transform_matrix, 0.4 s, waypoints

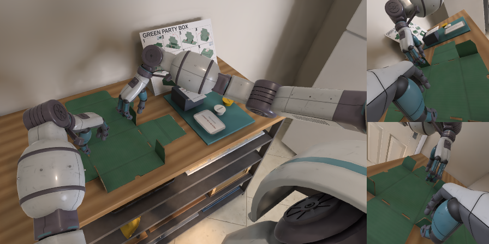R 762 110 930, 0 0 -100, -7 100 0, 29, tips 21 31 153, 29 81 154, 5 81 155. L 679 308 940, 4 0 -100, -49 87 -2, 56, tips 21 -20 153, 30 -96 154, 6 -96 154. Base. Camera 64 425 1650, 54 -46 -71, -57 -82 9
right matrix: -0.997 -0.072 0.004 0.762 -0.072 0.997 0.002 0.110 -0.004 0.002 -1.000 0.930; gripper: 0.029; thumb: 0.021 0.031 0.153; index: 0.029 0.081 0.154; middle: 0.005 0.081 0.155
left matrix: -0.873 -0.486 0.039 0.679 -0.486 0.874 -0.001 0.308 -0.033 -0.020 -0.999 0.940; gripper: 0.056; thumb: 0.021 -0.020 0.153; index: 0.030 -0.096 0.154; middle: 0.006 -0.096 0.154
base: 0.000 0.000 0.000

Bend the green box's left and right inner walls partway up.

right matrix: -0.963 0.268 0.024 0.739 0.268 0.963 0.012 0.077 -0.020 0.018 -1.000 0.950; gripper: 0.059; thumb: 0.021 0.017 0.153; index: 0.030 0.096 0.154; middle: 0.005 0.096 0.154
left matrix: -0.984 -0.173 0.052 0.699 -0.173 0.985 0.009 0.275 -0.053 0.000 -0.999 0.895; gripper: 0.055
